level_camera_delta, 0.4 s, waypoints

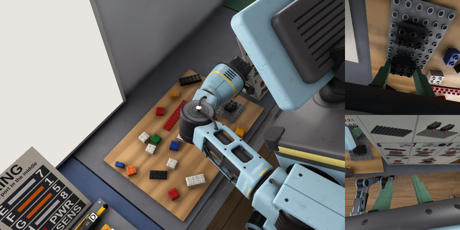R 339 803 790, 0 100 0, 47 0 88, 41. L 134 968 731, -24 95 19, -62 -1 -79, 47. Base. Camera 1741, -5 83 55, 100 6 0

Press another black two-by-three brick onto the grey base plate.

R500500500500501500500 L500513500500501500490 B499500500
